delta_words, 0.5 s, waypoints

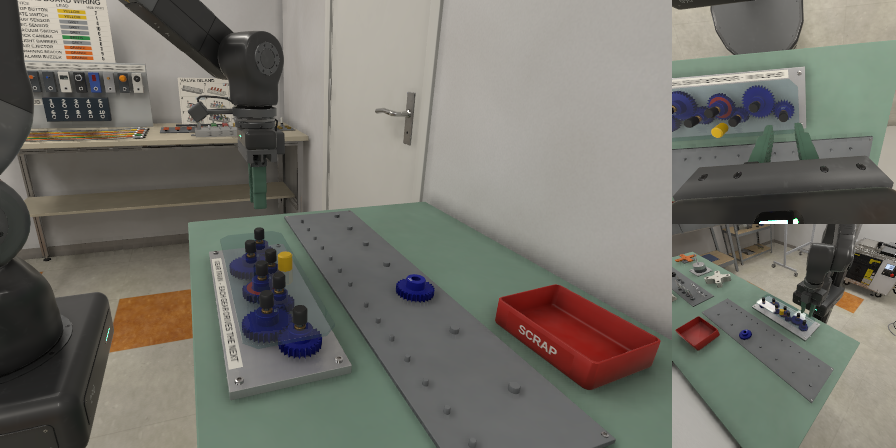R -129 211 672, 0 100 -1, -34 1 94, 30. Base. Camera 323, 1 35 93, 100 -3 0

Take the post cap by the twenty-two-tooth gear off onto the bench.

R down 56 away 1 tipaway 0 B500499500
